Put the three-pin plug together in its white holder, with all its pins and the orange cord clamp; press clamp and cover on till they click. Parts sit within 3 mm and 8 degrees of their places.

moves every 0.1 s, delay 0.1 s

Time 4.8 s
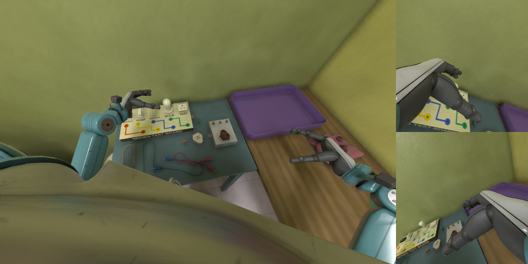C557 R580598300415537537540499592096t515488623i521606624m504606625e574607204 L452599357582539543549491414096t515512623i521394624m504394625e412604248

hold
B500500503
B499499509
B498499518
B498498528
B497498538
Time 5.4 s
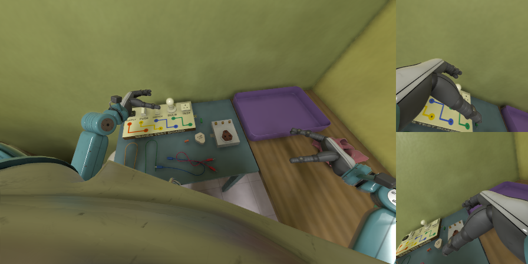C557 R580598300415537537540499592096t515488623i521606624m504606625e574607204 L452599357582539543549491414096t515512623i521394624m504394625e412604248

B496497546
B495496553
B495496559
B495496565
B494495570
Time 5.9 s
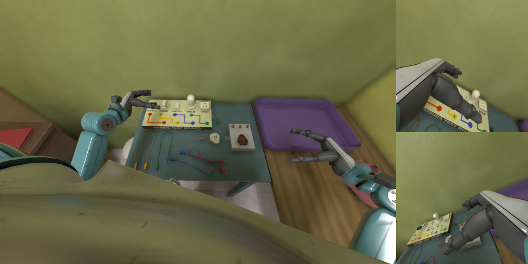C557 R579598300415537537540499592096t515488623i521606624m504606625e574607204 L452599357582539543549491414096t515512623i521394624m504394625e412604248

B494494574
B494494577
B494495579
B493495580
B493495579
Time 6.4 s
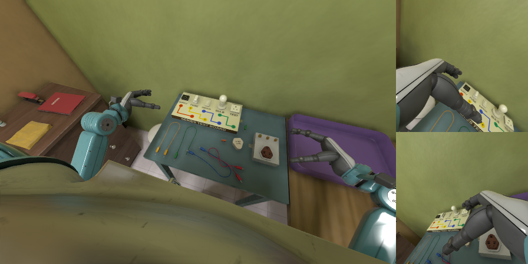C557 R579598300415537537540499592096t515488623i521606624m504606625e574607204 L452599357582539543549491414096t515512623i521394624m504394625e412604248

B494495577
B494495574
B494495571
B494495566
B495495560
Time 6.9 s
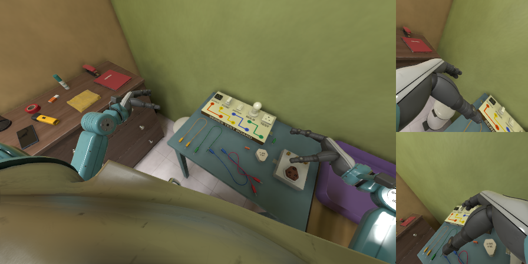C557 R580598300415537537540499592096t515488623i521606624m504606625e574607204 L452599357582539543549491414096t515512623i521394624m504394625e412604248

B496496554
B496497546
B497498538
B498498529
B498499521
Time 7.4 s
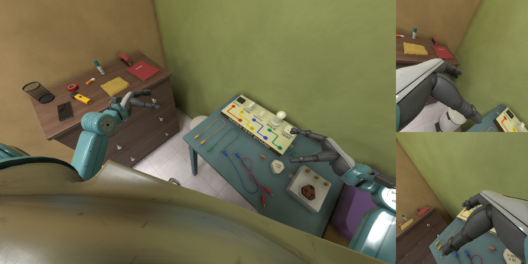C557 R580598300415537537540499592096t515488623i521606624m504606625e574607204 L452599357582539543549491414096t515512623i521394624m504394625e412604249

B499499511
hold
hold
hold
hold
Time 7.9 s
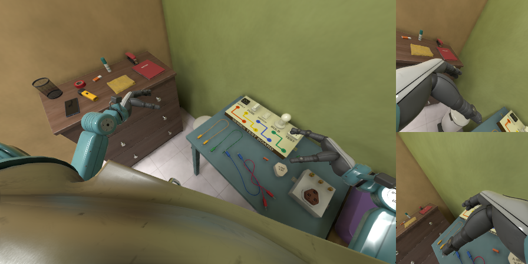C557 R580598300415537537540499592096t515488623i521606624m504606625e574607204 L452599357582539543549491414096t515512623i521394624m504394625e412604248

hold
R500502500e503500497 L500502500
R500508500e511503491 L500508500e504509500
R500517500e516509487 L500517500e507518500
R501524500e517513487 L500523500e507523500
R500526501e515514488 L500527501e506524499
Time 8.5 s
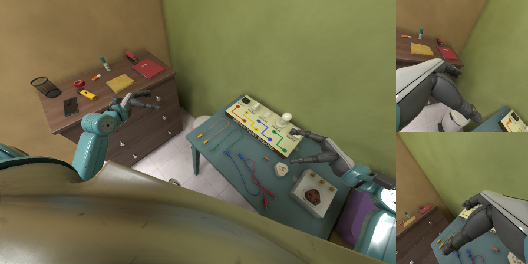C557 R579599300415537537540499592096t515488623i521606624m504606625e579606199 L451600356582539543549491414096t515512623i521394624m504394625e414606247

R500525500e513514490 L500525501e505523499
R500522500e512514492 L500522500e504522500
R500518500e513513492 L500518499e503522501
R500513500e515511493 L500512500e503520502
R500505499e512503494 Le502512502
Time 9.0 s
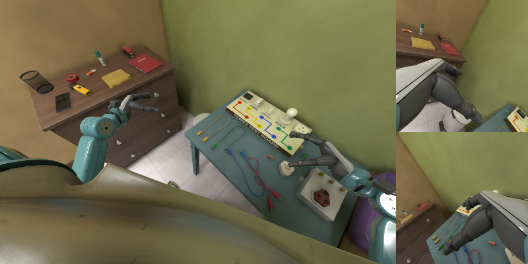C557 R578599297415537537540499592096t515488623i521606624m504606625e585601192 L451600354582539543550491414096t515512623i521394624m504394625e415606244

Re506498497 L500500500
hold
R500501500
hold
hold
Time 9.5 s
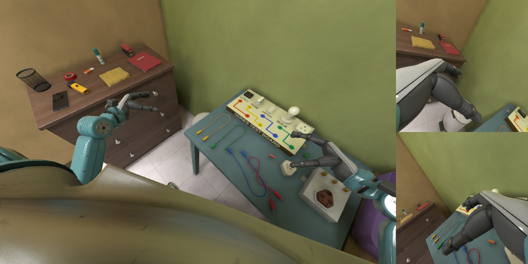C557 R578598297415537537540499592096t515488623i521606624m504606625e586599190 L450599354582539543549491414096t515512623i521394624m504394625e415605244

Ri499500500m500490500
Ri497500500m500466493
Ri495500500m501446471
Ri495500500m502452457
Rm502474462
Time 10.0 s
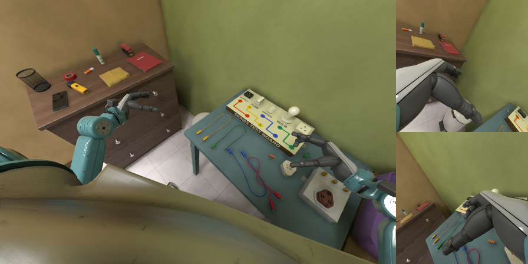C557 R578598297415537537540499592075t515488623i516605624m505551598e586599190 L450599354582539543549491414096t515512623i521394624m504394625e415605244

hold
hold
Rm500500495
hold
hold
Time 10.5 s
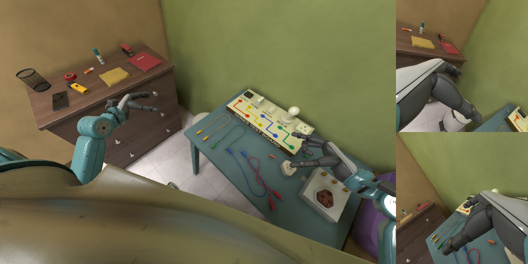C557 R578598297415537537540499592072t515488623i515605624m506544575e586599190 L450599354582539543549491414096t515512623i521394624m504394625e415605244

hold
R505502498500501499500t500505502i500490502
R511505496499503498500t500510502i500484502
R522510491498506497500t500512501i500485501
R532514487497509496500t500511500i500489500
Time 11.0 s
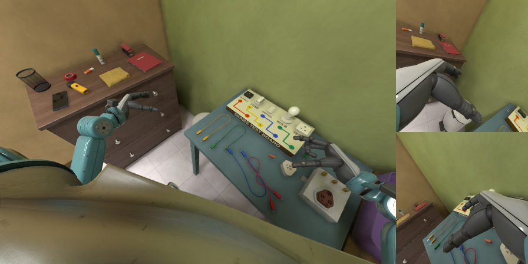C557 R583600295418540541544499590055t515497625i515590626m506544574e586599188 L450599354582539543549491414096t515512623i521394624m504394625e415605244

R540518484497512495500t500507499i500489500
R545521483496513494500t500506499i500489500
R547522482495514494500t500510500i500489500
R547521482495514494500t500511500i500488500
R547521482495514494500t500510500i500487500
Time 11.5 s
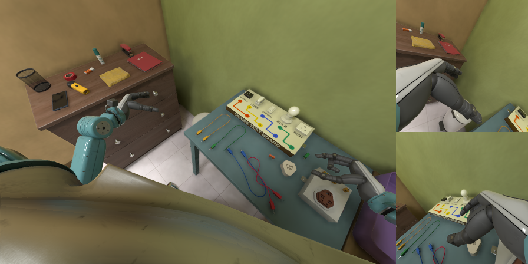C557 R607611286434551555564500577032t515511625i515574626m506543574e585596181 L450599354582539543549491414096t515512623i521394624m504394625e415605244

R546521482495513494500t500510500i500494500
R542520484495512495500t500510500i500495500
R536517487495511496500t500511500
R525512491496508497500t500502499i500495499
R515507494498505498500t501512497i502486496m500500498
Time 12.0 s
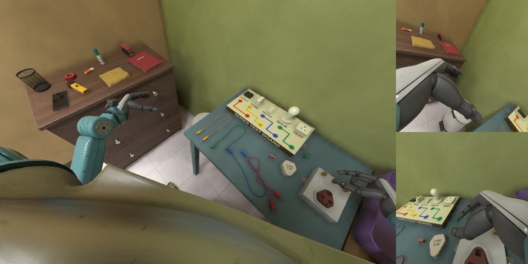C557 R628621278450560562578500563014t515525625i515564626m506543574e585595179 L450599354582539543549491414096t515512623i521394624m504394625e415605244

R507503497t500504500i499500500m501500500
Rt500506499i500497499m500500499
Rt499497501i499507501m500500501
Rt499499501
R501500500i499505501
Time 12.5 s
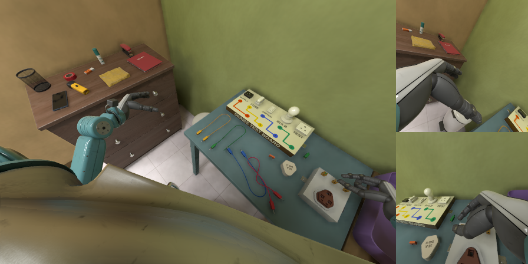C557 R630622277452561563579500561009t515529624i516562625m506544574e585595179 L450599354582539543549491414096t515512623i521394624m504394625e415605244

R504503499
R508506498
R515512495
R522517492499500499500
R525519491
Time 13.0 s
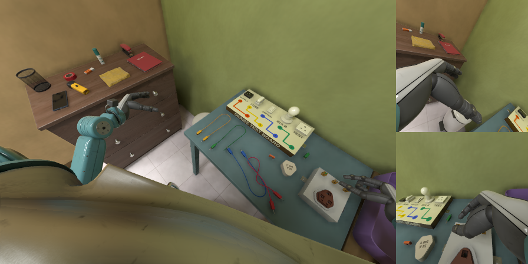C557 R637627275452562562579500561010t515529625i515564625m506544574e587595181 L450599354582539543549491414096t515512623i521394624m504394625e415605244

R525519491
R519514493
R511509496
R505504498
hold
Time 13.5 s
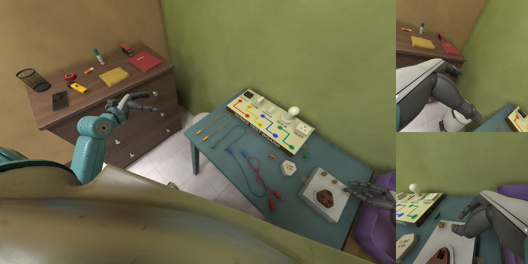C557 R644633272452562562579500561010t515529625i515564625m506544574e591595186 L450599354582539543549491414096t515512623i521394624m504394625e415605244

hold
hold
R499502502
R498505504
R496509507
R495512510
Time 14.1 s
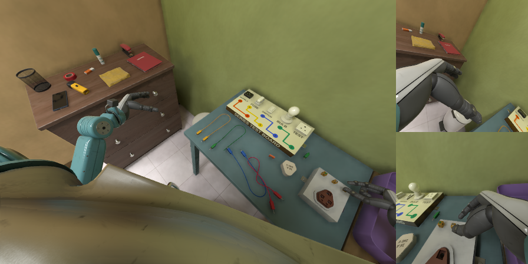C557 R643635274452562562579500561010t515529625i515564625m506544574e590596187 L450599354582539543549491414096t515512623i521394624m504394625e415605244

R494514511500501500500
R495513511t500505500i500498500
R496510508t500507500i500496500
R497506505i500496500
R499503502t500506499i500495500
